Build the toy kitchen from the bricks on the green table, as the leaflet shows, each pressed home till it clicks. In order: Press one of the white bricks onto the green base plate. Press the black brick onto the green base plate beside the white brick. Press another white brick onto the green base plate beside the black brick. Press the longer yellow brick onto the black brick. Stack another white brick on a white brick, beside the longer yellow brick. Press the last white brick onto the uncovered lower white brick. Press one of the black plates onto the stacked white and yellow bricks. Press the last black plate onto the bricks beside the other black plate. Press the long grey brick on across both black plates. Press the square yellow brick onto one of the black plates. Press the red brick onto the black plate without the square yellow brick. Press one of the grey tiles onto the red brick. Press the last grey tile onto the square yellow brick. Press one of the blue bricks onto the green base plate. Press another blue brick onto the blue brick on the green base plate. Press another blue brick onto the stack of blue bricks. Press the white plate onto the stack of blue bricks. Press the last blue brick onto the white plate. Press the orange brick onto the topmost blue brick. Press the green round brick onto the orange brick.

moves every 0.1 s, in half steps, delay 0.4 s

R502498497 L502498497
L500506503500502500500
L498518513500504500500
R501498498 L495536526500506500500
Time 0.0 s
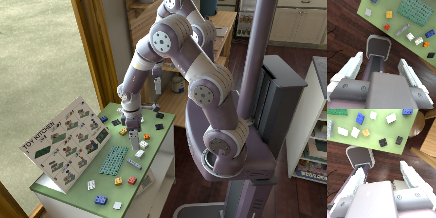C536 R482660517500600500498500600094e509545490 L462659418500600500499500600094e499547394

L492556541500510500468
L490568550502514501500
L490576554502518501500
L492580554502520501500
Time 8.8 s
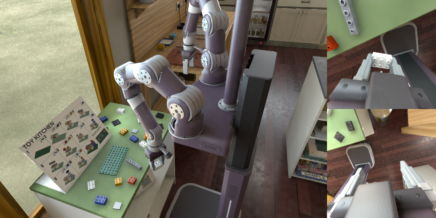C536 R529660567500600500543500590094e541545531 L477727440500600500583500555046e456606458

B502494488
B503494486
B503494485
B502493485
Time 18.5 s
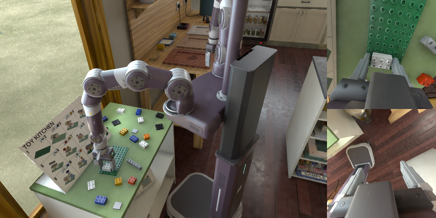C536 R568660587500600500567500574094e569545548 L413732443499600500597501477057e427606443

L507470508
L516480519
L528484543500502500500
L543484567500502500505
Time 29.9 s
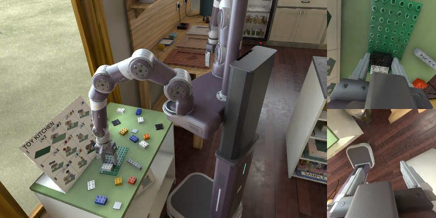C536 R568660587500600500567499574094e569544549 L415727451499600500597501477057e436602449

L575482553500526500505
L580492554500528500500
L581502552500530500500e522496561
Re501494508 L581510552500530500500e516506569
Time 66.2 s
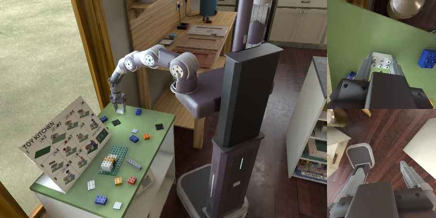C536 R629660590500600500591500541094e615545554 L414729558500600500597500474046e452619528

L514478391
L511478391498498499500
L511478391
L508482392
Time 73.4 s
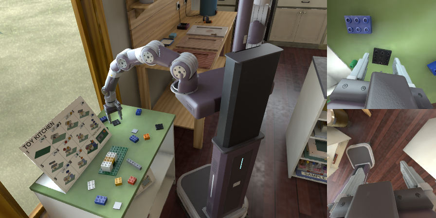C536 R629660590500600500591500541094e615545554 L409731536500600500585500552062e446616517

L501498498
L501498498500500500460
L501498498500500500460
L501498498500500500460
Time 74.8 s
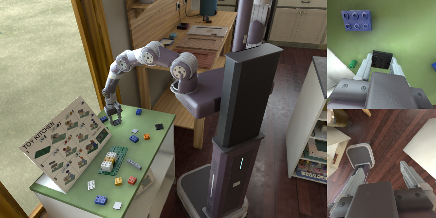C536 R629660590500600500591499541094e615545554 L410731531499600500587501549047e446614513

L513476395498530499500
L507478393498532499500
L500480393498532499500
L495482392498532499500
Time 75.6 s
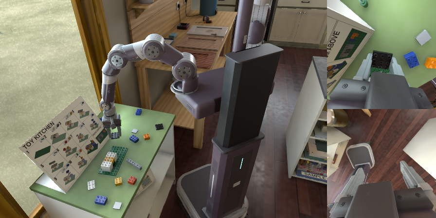C536 R629660589500600500591500541094e615545554 L416721487500600501600500507047e443599483

L493498398499520502500
L496502408499512502500
L497502430497506500500
L499504454
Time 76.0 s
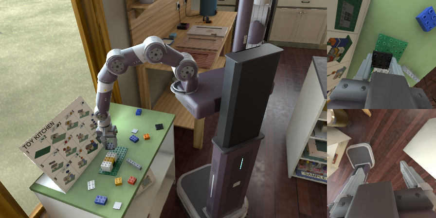C536 R629660589500600500591500541094e615545554 L414719466500600501599500488047e444599471

L499500477
hold
L500498500
hold
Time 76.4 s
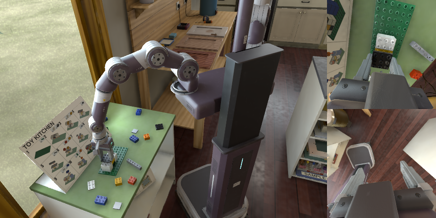C536 R629660589500600500591500541094e615545554 L413720446500600500597500477047e446602457

hold
hold
hold
hold
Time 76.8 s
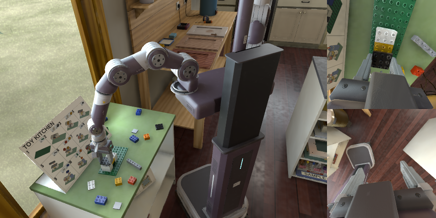C536 R629660589500600500591499541094e615545554 L413720444500600500597500477047e446602457

hold
L502498501
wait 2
L502500501
L503504502499500502500
L502510501
L502514501
L502518501
L504524501
L506528502
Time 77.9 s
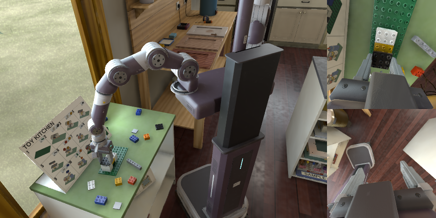C536 R629660589500600500591499541094e615545554 L413721445499600499597501477047e446603457

hold
L503514502
L502502501
L502500501
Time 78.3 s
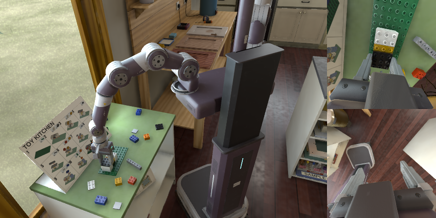C536 R630660590500600500591500541094e615545554 L413723445499600499597501477047e446605457

hold
hold
L502500501500500500510
hold
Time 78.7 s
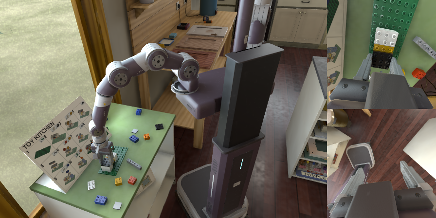C536 R629660589500600500591499541094e615545554 L413723445499600499597501477047e446605457

hold
hold
L501496498
L503484500
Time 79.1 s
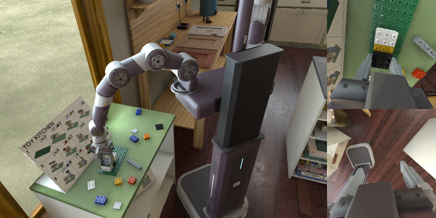C536 R629660589500600500591499541094e615545554 L413723445499600499597501477057e446605457

L503472502
L511476516500498500500
L522484531501496498500
L537488555501494498500
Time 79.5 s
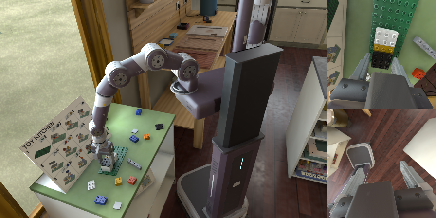C536 R629660589500600500591499541094e615545554 L413722445499600499597501477057e446604457

L551488575501490498505
L561488585501488498500
L565490588501488498500
L567496587500488500500
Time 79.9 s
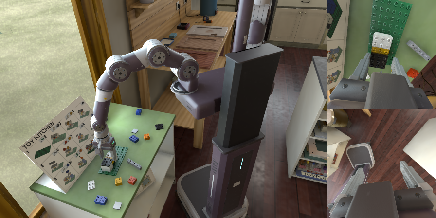C536 R629660589500600500591499541094e615545554 L416718449499600500598501479057e447599459

L570500584500486500500
L572504581501486498500
Re502500501 L576510579501486498500e525502563
L577514577500486500500e532510568
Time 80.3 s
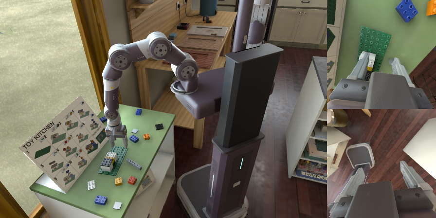C536 R629660589500600500591499541094e615545554 L431716470499600499599501489062e449591473

L577514574500486500500
L574516575501486498500
L576518576501486498500
L576516576501486498500
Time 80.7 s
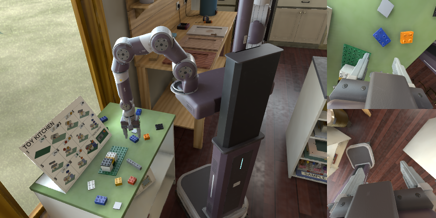C536 R629660589501600500591499541094e615545554 L448718488499600499600501500062e453591488

L573514576503488500500
L567512574503490500500
L562512568503490500500
L546510552
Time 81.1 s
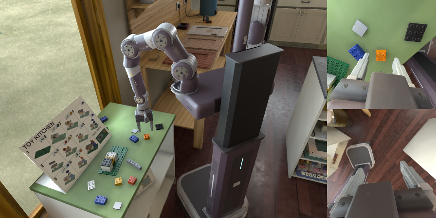C536 R629660589501600500591499541094e615545554 L465722505500600499599500511062e460595507

L529508534
L513504517
L502502504501500498500
hold
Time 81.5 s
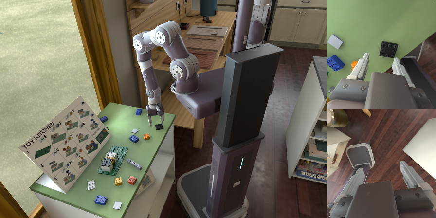C536 R629660590500600500591499541094e615545554 L478724519499600499598501518062e472598525

hold
hold
hold
hold
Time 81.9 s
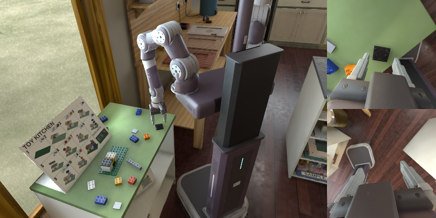C536 R629660590500600500591500541094e615545554 L479725521500600500598500518062e473598527

L500500497
hold
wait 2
L500510497
L500524497
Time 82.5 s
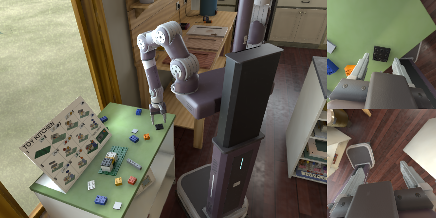C536 R629660590500600500591500541094e615545554 L479725521500600500598500518062e473598527

L498530499
L498528499
L501522498
L501514498
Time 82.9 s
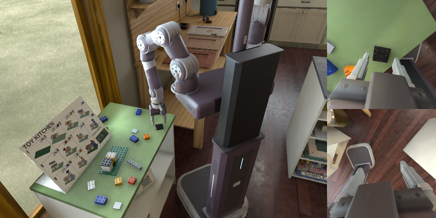C536 R629660590500600500591500541094e615545554 L479727521500600500598500518062e473600527

L501508498
hold
hold
L498500499500502500460
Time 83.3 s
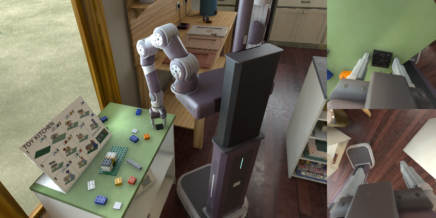C536 R629660590500600500591500541094e615545554 L479733521500600500598500518062e472607528

L498500499500502500460
L501500498500500500460
L501498498500500500490
L500498497500500500490
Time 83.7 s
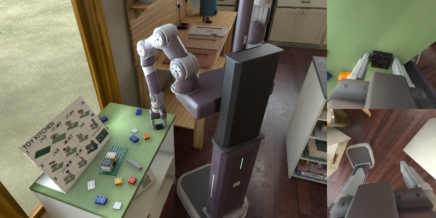C536 R629660590500600500591500541094e615545554 L479734521500600500598500517062e472607528

L498492496500500500490
L493482492
L475476479
L457472463
L441468449
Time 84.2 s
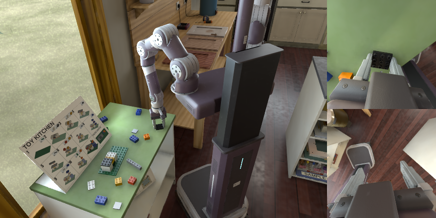C536 R629660590500600500591500541094e615545554 L479734521500600500599500517047e472607527

L429464438
L427466431
L428472429
L428478426
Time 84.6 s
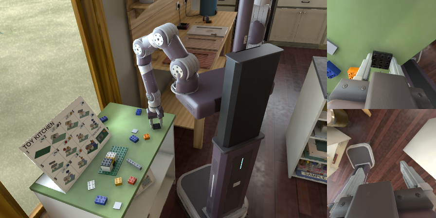C536 R629660590500600500591500541094e615545554 L474729517500600500599500517047e467602521

L428484426
L429488425500508500500e466492425
Re500496503 L430492423500518500500e461496429
L433494423500524500500e473502433
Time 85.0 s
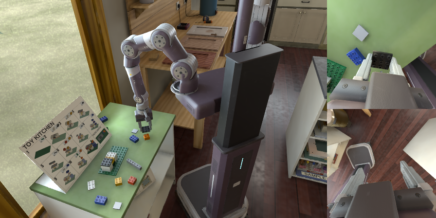C536 R629660589500600500591500541094e615545554 L456721500500600500599500517047e455594497

Re499504494 L432494420500526500500e490506436
L431492419500528503500
L432492420500528503500
L434494424499524502500
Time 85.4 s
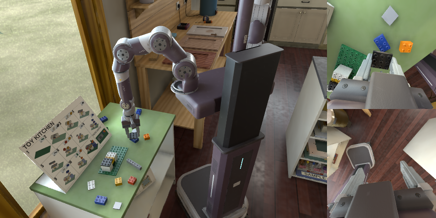C536 R629660589500600500591500541094e615545555 L442719486500600500599500510047e450592485

L438498432499520502500
L452504450499516502500
L469508467499510502500
L485504484499504502500
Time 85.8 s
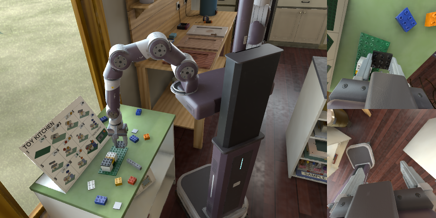C536 R629660589500600500591500541094e615545554 L425718466500600501599500487047e447595469

hold
hold
hold
hold
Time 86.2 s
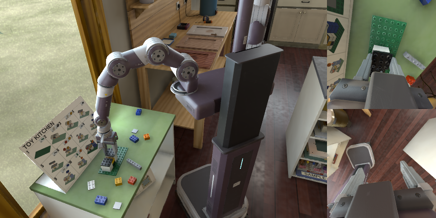C536 R629660589500600500591499541094e615545554 L416719457500600500598500478047e446599465

hold
hold
L503498502
hold
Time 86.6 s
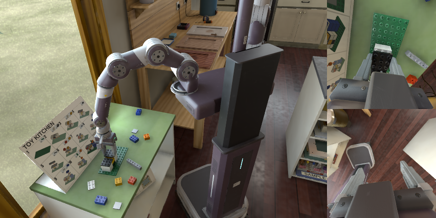C536 R629660589500600500591499541094e615545554 L416719456500600500597500478047e446599464

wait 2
L500504500
L500508500497500500500
L502508501
L503506500
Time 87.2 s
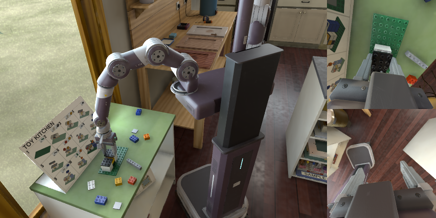C536 R629660589500600500591499541094e615545554 L416719457500600500597500478047e446599464

L501504498
L500502497
hold
L501504498
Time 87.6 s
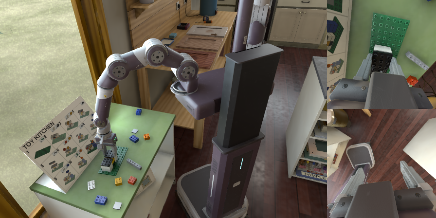C536 R629660589500600500591499541094e615545554 L416721457500600499597500478047e445601465

L503516500
L504526501
L506528502
hold
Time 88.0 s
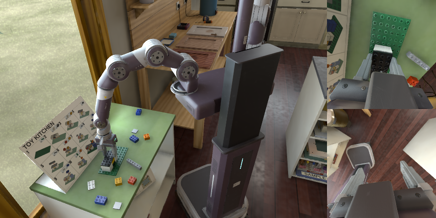C536 R629660589500600500591499541094e615545554 L416722456500600499597500478047e445602464

L504514501
L502504501
L502502501
hold
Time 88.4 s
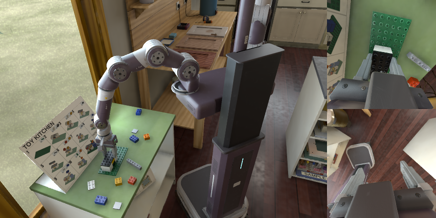C536 R630660589500600500591500541094e615545554 L416723456499600499597501478047e445603464

hold
L503500500500500500510
hold
hold
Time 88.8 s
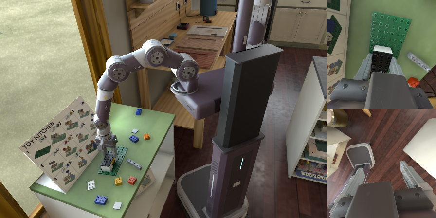C536 R629660589500600500591499541094e615545554 L416723456499600499597500478047e445602464

hold
L502496501
L502480501500498500500
L506464499500492500500
L518464496500480500500
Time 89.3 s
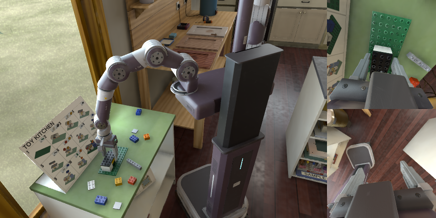C536 R629660589500600500591499541094e615545554 L416723456499600499597500478057e445602464

L533474492501468498500
L538488489501464498500
L538498489501462498473
L537504490501462498500
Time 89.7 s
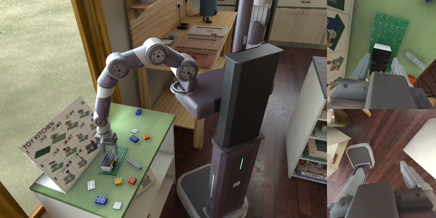C536 R629660589500600500591499541094e615545554 L416718456499600499598501482057e446599465

L536508489500462500500
L534510491500464500500
L534510491500462500500
L536510492500462500500
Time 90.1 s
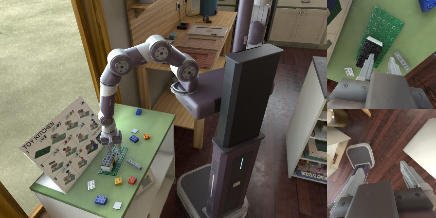C536 R629660589500600500591499541094e615545554 L425716454500600500599500510030e449594462

L534512491500464500500
L534512491498464499500
L536514492498462499500
L534514491500462500500
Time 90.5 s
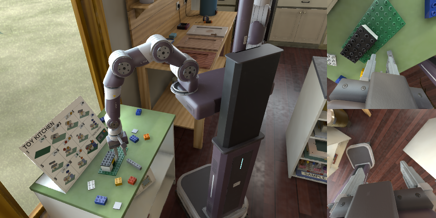C536 R629660589500600500591499541094e615545554 L433719451500600500591500542030e452594458

L537514490500464500500
L536514492500468500500
Re502500501 L530512493500476500500e519512491
L518508496500486500500
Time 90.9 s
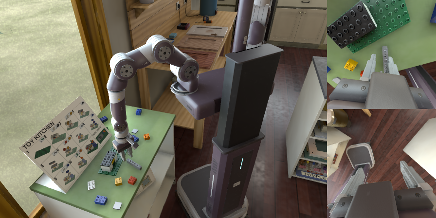C536 R629660589500600500591499541094e615545554 L440722449500600500575500566030e453596455

hold
L502498501
hold
L500502500
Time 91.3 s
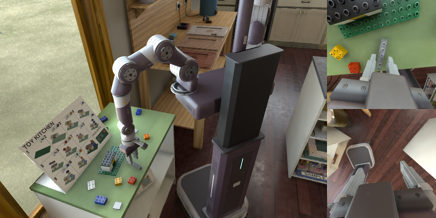C536 R629660589500600500591499541094e615545554 L447725448500600500561500579030e457599453

L500512500500502500500
Re502500501 L498522499e505524504
Re503500502 L498522499500502500500e506526505
L500518500
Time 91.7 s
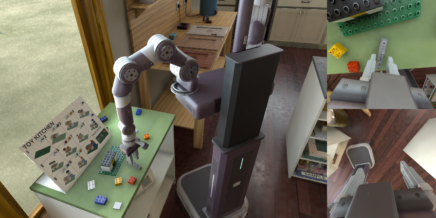C536 R629660589500600500591499541094e615545554 L447725448500600500561500579030e457599452

L500516500
L502514501
L500508500
L502504501
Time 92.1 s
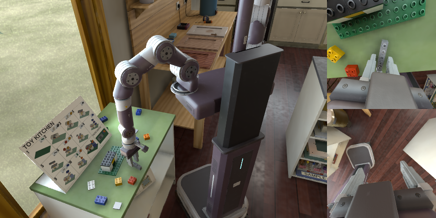C536 R629660589500600500591500541094e615545555 L446730447500600500562500578030e457604453

hold
hold
L500498500500500500471
hold
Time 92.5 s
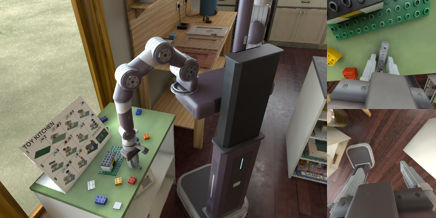C536 R629660589500600500591499541094e615545555 L446732447500600500562500578030e457606453

hold
hold
L500496500
L496482502500508500500
L489468504500516500500
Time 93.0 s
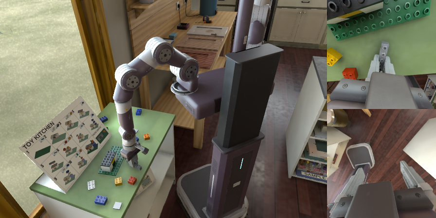C536 R629660589500600500591499541094e615545554 L446732447500600500562500578015e457606453

L478464509500524500500
L468466509500532500500
L463470510500536500500
L464474511500536500500
